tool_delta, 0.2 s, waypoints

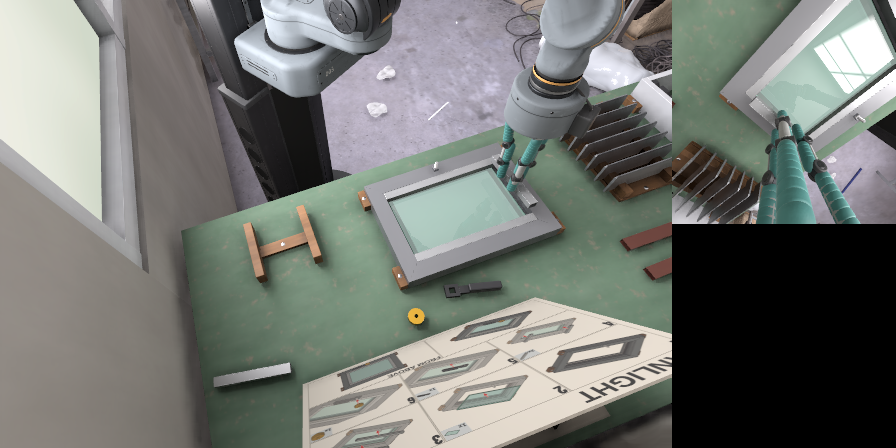R 277 590 429, 2 100 -6, -95 0 -32, 24. Base. Camera 661, -7 86 50, 100 9 0

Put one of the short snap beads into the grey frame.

R500499504501500500490 B500500500
